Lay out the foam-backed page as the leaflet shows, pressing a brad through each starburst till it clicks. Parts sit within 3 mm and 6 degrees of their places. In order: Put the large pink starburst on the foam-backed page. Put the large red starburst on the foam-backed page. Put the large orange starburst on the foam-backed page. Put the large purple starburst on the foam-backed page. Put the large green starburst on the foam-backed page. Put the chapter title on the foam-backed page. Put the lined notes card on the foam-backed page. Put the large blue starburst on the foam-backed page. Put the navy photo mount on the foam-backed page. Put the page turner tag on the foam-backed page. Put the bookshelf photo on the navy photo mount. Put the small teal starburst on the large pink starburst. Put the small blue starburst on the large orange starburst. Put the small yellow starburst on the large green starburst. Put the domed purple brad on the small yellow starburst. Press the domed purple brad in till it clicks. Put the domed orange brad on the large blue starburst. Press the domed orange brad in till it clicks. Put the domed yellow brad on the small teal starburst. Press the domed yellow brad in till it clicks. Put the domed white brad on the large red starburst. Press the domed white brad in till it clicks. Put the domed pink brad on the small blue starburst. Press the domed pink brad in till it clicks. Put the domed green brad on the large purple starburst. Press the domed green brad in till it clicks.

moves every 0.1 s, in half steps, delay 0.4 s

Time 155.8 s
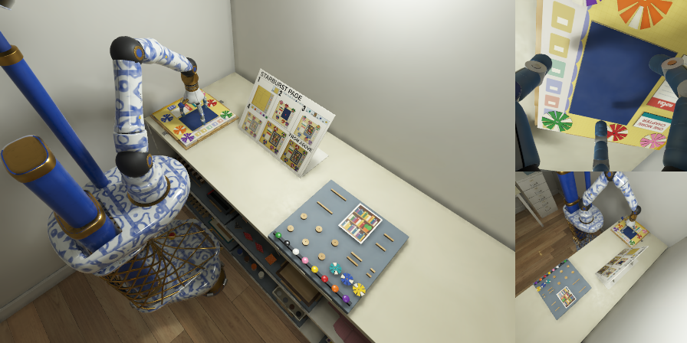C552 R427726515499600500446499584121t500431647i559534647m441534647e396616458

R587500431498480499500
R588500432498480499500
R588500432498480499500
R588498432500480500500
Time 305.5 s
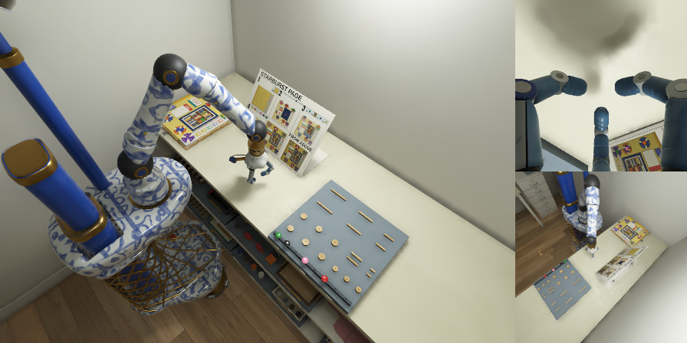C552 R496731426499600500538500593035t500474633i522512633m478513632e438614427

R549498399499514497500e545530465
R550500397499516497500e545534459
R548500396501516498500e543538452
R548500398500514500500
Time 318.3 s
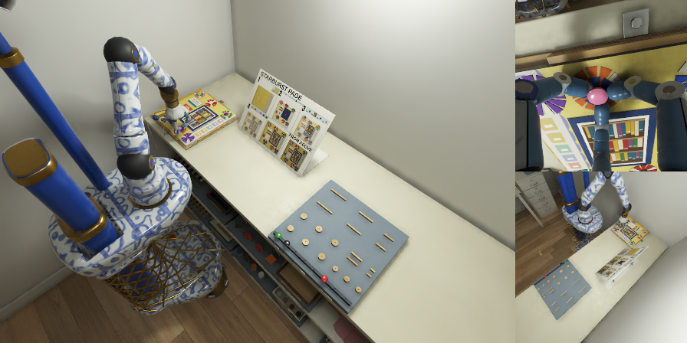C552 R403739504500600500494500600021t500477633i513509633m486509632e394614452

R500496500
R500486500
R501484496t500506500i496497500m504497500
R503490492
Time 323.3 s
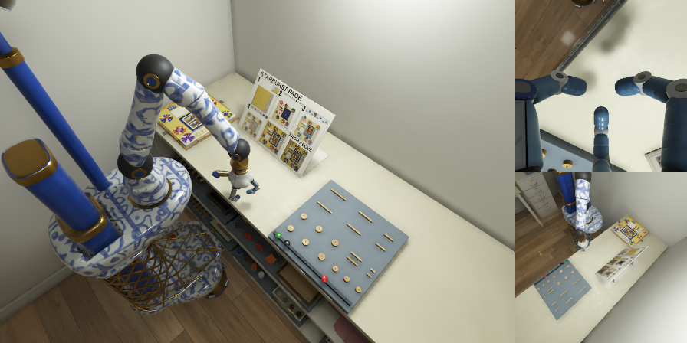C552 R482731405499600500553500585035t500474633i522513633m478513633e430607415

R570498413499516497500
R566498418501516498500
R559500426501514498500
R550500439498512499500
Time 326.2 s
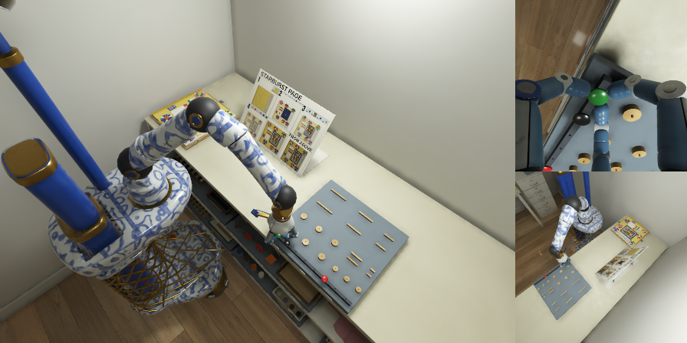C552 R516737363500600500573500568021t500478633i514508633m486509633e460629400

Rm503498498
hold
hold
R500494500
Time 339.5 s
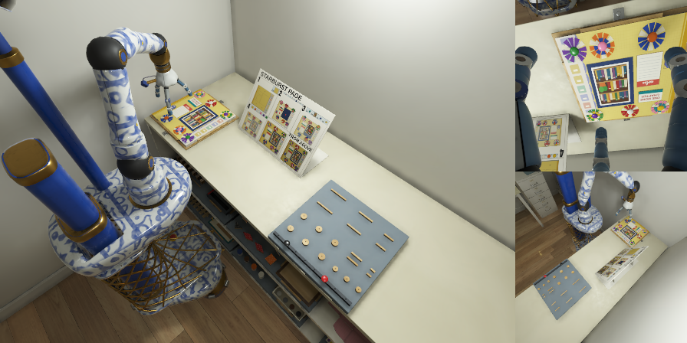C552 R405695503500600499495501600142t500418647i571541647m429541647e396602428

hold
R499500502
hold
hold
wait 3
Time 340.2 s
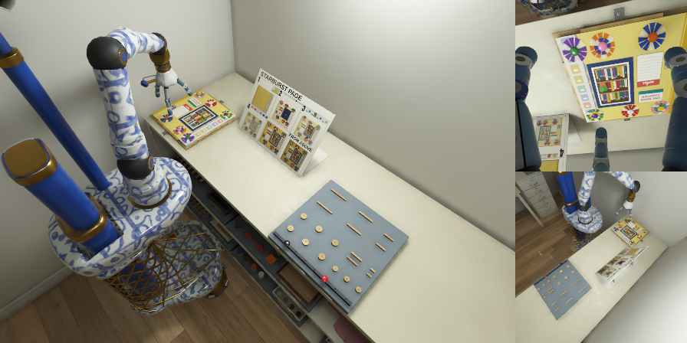C552 R405695503500600499495501600142t500418647i571541647m429541647e396602429

hold
hold
hold
hold
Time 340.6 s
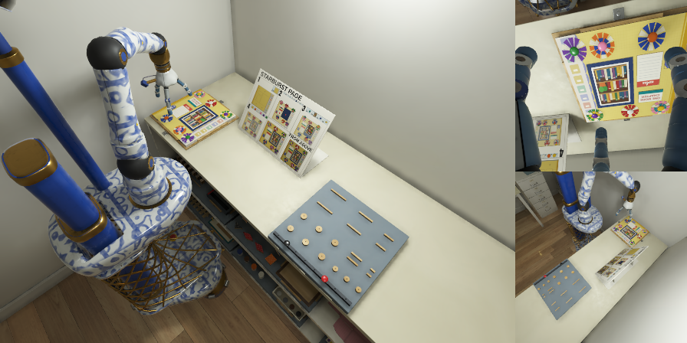C552 R405695503500600499495501600142t500418647i571541647m429541647e396602429

hold
hold
hold
hold
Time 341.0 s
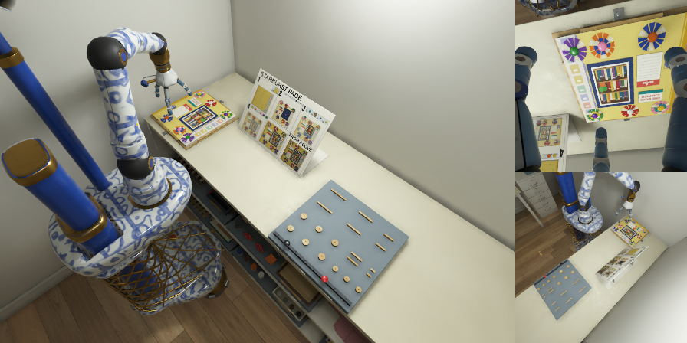C552 R405695503500600499495501600142t500418647i571541647m429541647e396602429

done
